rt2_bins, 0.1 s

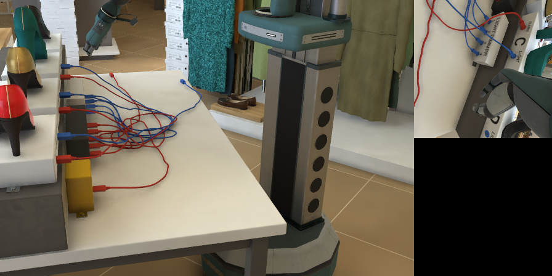R 540 -414 161, -7 -70 -71, 83 36 -43, 10, tips 15 29 124, 15 65 125, 6 43 74. Base. Camera 1216 1303 628, -52 -75 -41, -83 56 2

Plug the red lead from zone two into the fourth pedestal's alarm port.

0 121 120 123 130 122 116 229 128 128 128 128 128 128 128 128 128 128 128 128
